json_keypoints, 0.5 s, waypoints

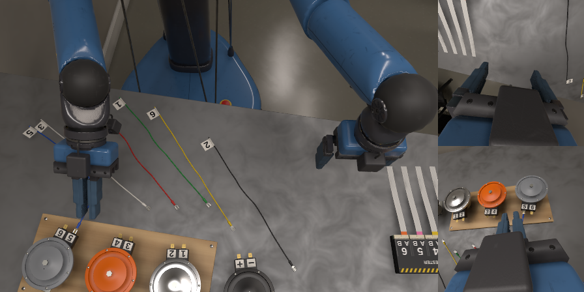R 639 -95 94, 78 -5 -62, -7 -100 0, 12. L 542 367 115, 0 0 -100, 0 -100 0, 94. Camera 774 140 775, -36 -1 -93, -3 100 0
{"right": {"points": [545.6, -88.3, 168.8, 640.5, -78.9, 94.2, 638.4, -110.6, 94.3]}, "left": {"points": [541.6, 367.2, 234.6, 541.6, 310.2, 114.6, 541.6, 424.2, 114.6]}}

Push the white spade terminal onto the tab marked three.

{"right": {"points": [538.6, -71.7, 172.6, 609.1, -24.4, 86.3, 621.6, -53.7, 86.3]}, "left": {"points": [542.0, 367.2, 234.3, 542.0, 310.2, 114.3, 542.0, 424.2, 114.3]}}
